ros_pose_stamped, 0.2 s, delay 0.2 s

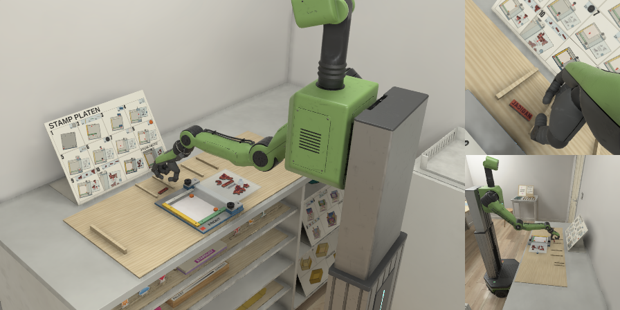R 679 -87 38, 0 -1 -100, 98 17 0, 9, tips 18 30 106, 18 64 108, 7 43 74, -10 40 66. Base. Camera -454 1126 1067, 50 -72 -49, -81 -58 2
pose: {position: {x: 0.6789, y: -0.0869, z: 0.0381}, orientation: {x: 0.643, y: 0.766, z: -0.004, w: 0.002}}
gripper: {position: 0.0092}
thumb: {thumb_x: 0.0176, thumb_y: 0.0296, thumb_z: 0.1062}
index: {index_x: 0.0178, index_y: 0.0642, index_z: 0.1078}
middle: {middle_x: 0.0065, middle_y: 0.0434, middle_z: 0.0741}
ring: {ring_x: -0.0098, ring_y: 0.0404, ring_z: 0.0662}
base: {forward: 0.0000, left: 0.0000, turn_left: 0.000}

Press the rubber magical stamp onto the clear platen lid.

pose: {position: {x: 0.6761, y: -0.0752, z: 0.0151}, orientation: {x: 0.643, y: 0.766, z: -0.001, w: -0.004}}
thumb: {thumb_x: 0.0176, thumb_y: 0.0294, thumb_z: 0.1062}
index: {index_x: 0.0179, index_y: 0.0643, index_z: 0.1077}
middle: {middle_x: 0.0065, middle_y: 0.0434, middle_z: 0.0749}
ring: {ring_x: -0.0098, ring_y: 0.0404, ring_z: 0.0663}
